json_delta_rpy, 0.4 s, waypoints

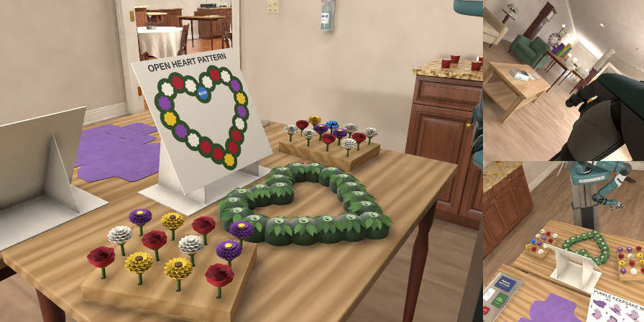R 142 277 156, 13 45 -88, 33 82 47, 70, tips 15 -11 123, 16 104 124, 6 44 75. Camera 491 875 506, 9 -92 -38, -100 -9 -1

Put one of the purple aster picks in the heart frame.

{"arm": {"position": {"x": 52.7, "y": 62.2, "z": -3.6}, "rotation": {"roll": -7.1, "pitch": 1.9, "yaw": -3.9}, "grip": 0.48, "thumb": {"thumb_x": 0.2, "thumb_y": 15.4, "thumb_z": 1.1}, "index": {"index_x": 0.1, "index_y": -15.8, "index_z": 1.0}, "middle": {"middle_x": 0.1, "middle_y": 0.1, "middle_z": -0.8}}}
